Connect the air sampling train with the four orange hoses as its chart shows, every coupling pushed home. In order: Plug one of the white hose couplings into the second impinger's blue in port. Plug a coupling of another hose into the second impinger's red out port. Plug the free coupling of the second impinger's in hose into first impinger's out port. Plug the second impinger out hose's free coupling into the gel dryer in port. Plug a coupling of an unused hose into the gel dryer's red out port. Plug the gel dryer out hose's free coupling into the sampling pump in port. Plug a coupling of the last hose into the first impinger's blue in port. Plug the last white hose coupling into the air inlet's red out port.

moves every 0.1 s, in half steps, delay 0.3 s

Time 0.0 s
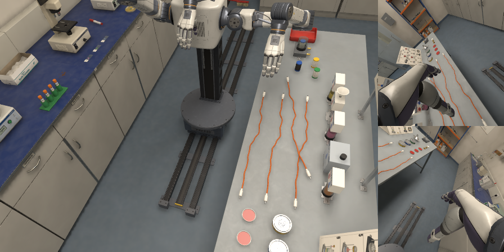C553 R489696530500600500468500405096t515488623i521606624m504606625r487607622l472604602e415652569 L573706485500600500532500595096t515512623i521394624m504394625r487393622l472396602e628701560

hold
Lm500502500
Li498500500m500519499r500511501l500502501
Li496500500m500544485r500542494l502524507
Li495500500m501555462r502563467l506554496
Lm502541456r503551448l507561468
Li498500500m502518469l505539455
Lm501504487l501511465
Lm500501494l500499484
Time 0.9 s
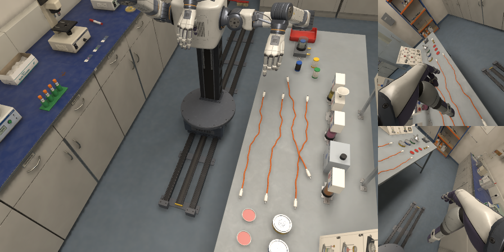C553 R489696530500600500468500405096t515488623i521606624m504606625r487607622l472604602e415652569 L573706485500600500532500595076t515512623i517395624m505447599r488449603l476437606e628701560

Lm500500495r500499495l500499494
R500496500 L500496500l501500497
R500486500e500486500 L500486500e500486500
R500470500e500470500 L500470500r500500499e500470500
R500454500e500456500 L500454500e500454500
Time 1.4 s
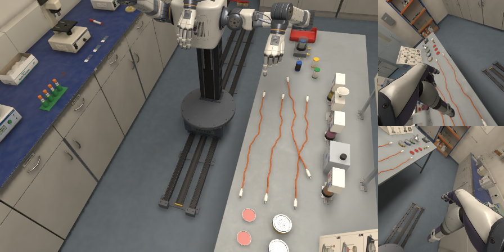C553 R489696530500600500468500405096t515488623i521606624m504606625r487607622l472604602e415652569 L573706485500600500532500595072t515512623i516395624m506456575r490460568l478461561e628701560

R500444500e501450502 L500444500e500442503
R500444500e501450502 L500444500e500442503
R500448500e501450502 L500446500e500446503
R500454500e500454500 L500454500e500454500
R500456500e500454500 L500456500e500456500
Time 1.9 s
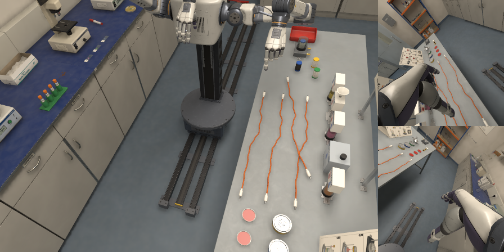C553 R489684529500600500468500405096t515488623i521606624m504606625r487607622l472604602e415642570 L573694485500600500532500595072t515512623i515395624m506456574r490460566l479461560e628690560

R500458500e499456498 L500458500e500458500
R500456500e500454500 L500456500e500456500
R500454500e500454500 L500454500e500456500
R500456500e500454500 L500456500e500456500
R500456500e499454498 L500456500e500458500
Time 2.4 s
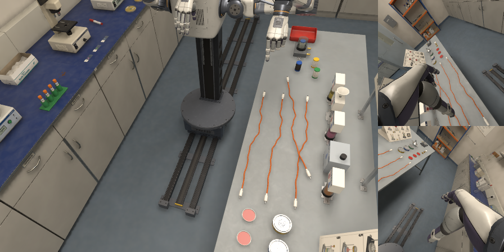C553 R489673529500600500468500405096t515488623i521606624m504606625r487607622l472604602e415631570 L573683485500600500532500595072t515512623i515395624m506456574r490460566l479461560e628678561

R500464500e497456497 L500462500e500466497
R500476500e497468497 L500476500e500480497
R500490500
hold
hold
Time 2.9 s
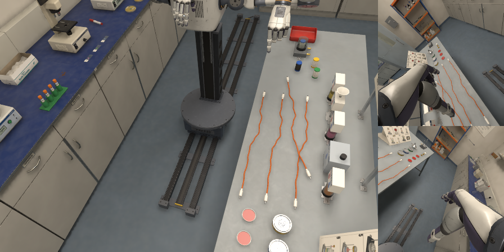C553 R489664530500600500468500405096t515488623i521606624m504606625r487607622l472604602e415620569 L573674486500600500532500595072t515512623i515395624m506456574r490460566l479461560e628670560

hold
hold
R485504504 Lt500497501i500503501
R469512507 L500498500t500488501i500511501
R442524511 Li500511501
R420532515 Lt500488500i500513497
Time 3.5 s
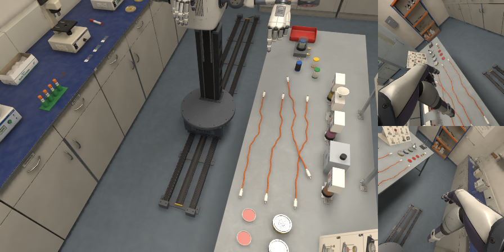C553 R489664530500600500468500405096t515488623i521606624m504606625r487607622l472604602e415620570 L573674486500600500532500595072t515512623i515395624m506456574r490460566l479461560e628669560

R404540521 Lt500491496i500513489
R398542523 Lt500489489i500514483
R395544523 Lt501488483i501511486
R395544523e405548558 Lt501491486i501510493
R395544523e407552567 Lt501488492i501510499
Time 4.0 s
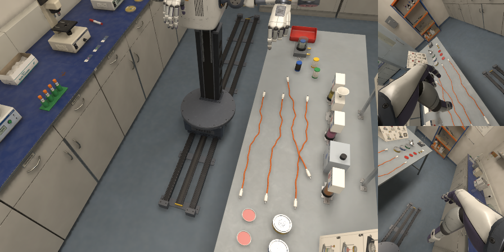C553 R475670532500600500468500405096t515488623i521606624m504606625r487607622l472604602e401625573 L573674485500600500532500595047t515496624i516414621m506456574r490460566l479461560e628669560

R397544521e414556572 Lt501490497i501505500
R397544521e417562579 Lt500495499i501505500
R397544521
R395544523
R397544521 Lt500499500
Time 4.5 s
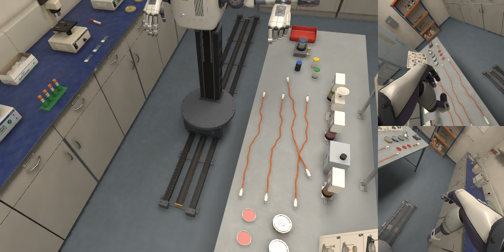C553 R447682538500600500468500405096t515488623i521606624m504606625r487607622l472604602e374641591 L573674485500600500532500595019t517477607i517431608m506456574r490460566l479461560e628669560

R395544523 Lt501497500
R398544523
R397542521 Lt500500499i500502499
R398542523 Lt500496499i501506498m500500498r500500498l500500498
R397542521 Lt500499500i500502499m500501500r500500499l500500499
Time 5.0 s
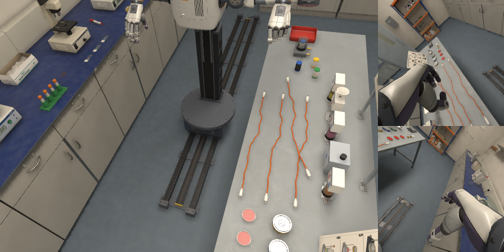C553 R422692544500600500468500405096t515488623i521606624m504606625r487607622l472604602e360660616 L573674485500600500532500595016t517475606i518433608m506456574r490460566l479461560e628669560

R402542522 Lt500494499i500504498m500500498r500500498l500499498
R417536518 Lt500500501i499496501m500500501r500500501l500500501
R436528513
R462516507 Lm500500502
R481508502
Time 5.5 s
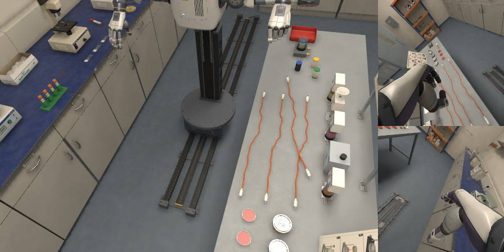C553 R397703549500600500468500405096t515488623i521606624m504606625r487607622l472604602e359674641 L573673486500600500532500595009t517471605i518437606m506457573r490460565l479461558e628669560

hold
hold
hold
hold
B504500502
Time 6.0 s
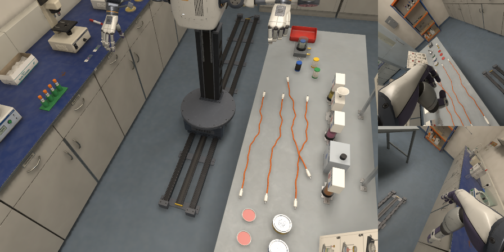C553 R390706550500600500468500405096t515488623i521606624m504606625r487607622l472604602e360676646 L573674485500600500532500595013t517472607i517433608m506457574r490460566l479461560e628669560

B510500505
B518500510
B525500514
B532500517
B539499520
B545499524
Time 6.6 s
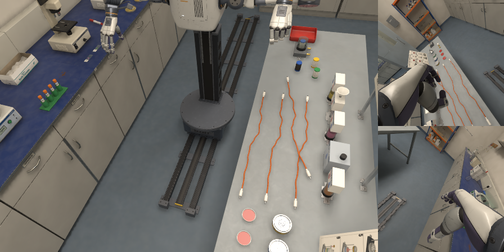C553 R390706542500600500471500404096t515488623i521606624m504606625r487607622l472604602e357676636 L575673482500600500530500596013t517472607i517433608m506457574r490460566l479461560e628669557

B551498527
B556496529
B561495532
B564493534
B568491536
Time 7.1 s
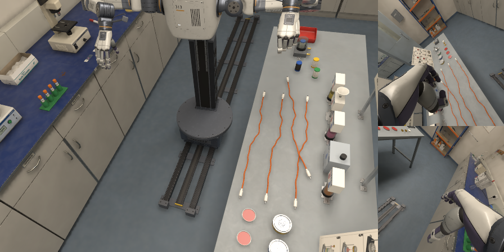C553 R390706508500600500480500402096t515488623i521606624m504606625r487607622l472604602e348676599 L579673465500600500521500598013t517472607i517433608m506457574r490460566l479461560e625669545

B570489537
B572486538
R500500500 B572484539
B571483538
B570481538
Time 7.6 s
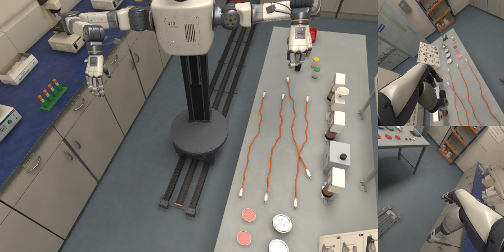C553 R391706461500600500493500400096t515488623i521606624m504606625r487607622l472604602e338676545 L584673443500600500508500600013t517472607i517433608m506457574r490460566l479461560e619669529

B568479537
B565478536
B562477534
B557477532
B551478530
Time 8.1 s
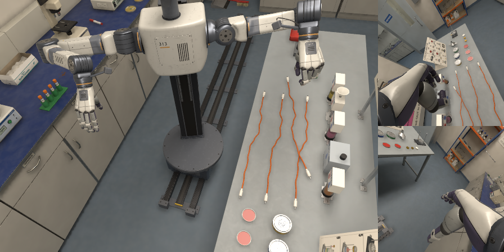C553 R394706413500600500507500400096t515488623i521606624m504606625r487607622l472604602e329676490 L588674422500600500494500600013t517472607i517433608m506457574r490460566l479461560e610669512

B547479527
B541481524
B534482521
B528485517
B522488513
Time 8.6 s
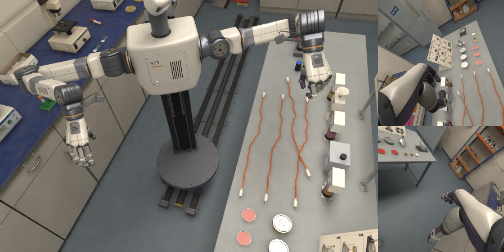C553 R397706378500600500517500401096t515488623i521606624m504606625r487607622l472604602e325676447 L589674408500600500483500599013t517472607i517433608m506457574r490460566l479461560e602669500

B516491510
B509495506
hold
hold
hold
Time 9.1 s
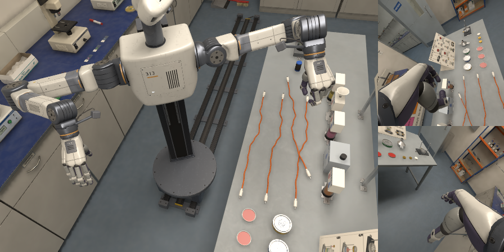C553 R398706364500600500522500402096t515488623i521606624m504606625r487607622l472604602e323676431 L588674402500600500479500598013t517472607i517433608m506457574r490460566l479461560e598669495

hold
hold
hold
hold
L501502502500502497500
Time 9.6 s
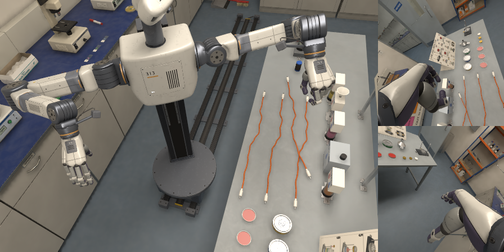C553 R398706364500600500522500402096t515488623i521606624m504606625r487607622l472604602e323676430 L589673403500600500479500598013t517472607i517433608m506457574r490460566l479461560e597669495

L504506499501504494500
L506510495501504492500
L508514494501506489500
L509516492502510486500
L512520493503512482500
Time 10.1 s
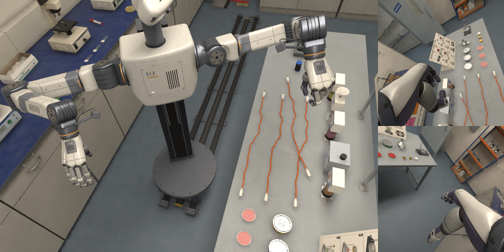C553 R398706364500600500522500402096t515488623i521606624m504606625r487607622l472604602e323676430 L589674402503600500480500598013t517472607i517433608m506457574r490460566l479461560e597669495

L515524490502514478500e500500503
L517528489503516475500e501508504
L518530488503520472500e500506500
L518532488505524468500e502510499
L520534487507526464500e500508497
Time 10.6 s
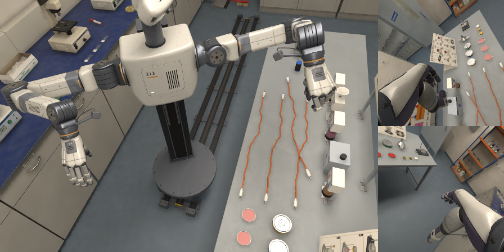C553 R398706364500600500522500402096t515488623i521606624m504606625r487607622l472604602e323676430 L593679400519598501491501600013t517472607i517433608m506457574r490460566l479461560e598670495

L519534485507528461500e502510499
L517538483507530458500e503510500
L517534479509534454500e499512498
L514534479511538453500e503510495
L511538478514540450500e503512495
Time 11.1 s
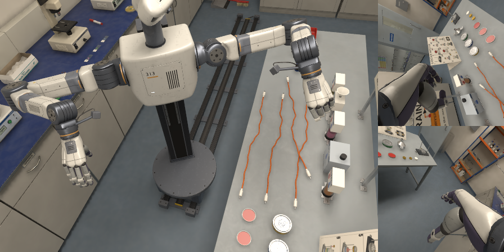C553 R398706364500600500522500402096t515488623i521606624m504606625r487607622l472604602e323676430 L598687397545589500510495599013t517472607i517433608m506457574r490460566l479461560e598672495

L507534477513544446500e502510496
L502534473513546443500
L495532471515550442500
L488530469515552439500
L480530465516556436500
